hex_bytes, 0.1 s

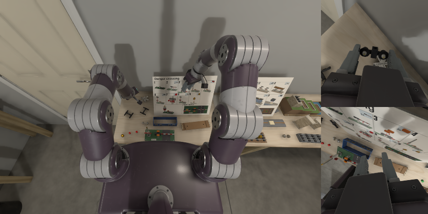R 157 600 473, -24 97 0, 84 21 51, 33. L -205 769 553, -5 83 56, 82 -29 50, 63. Base. Head 0 60. Camera 862, 0 87 49, 100 0 0

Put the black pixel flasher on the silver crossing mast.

800800800800800800A657EE8297B777887887570B800800800800800
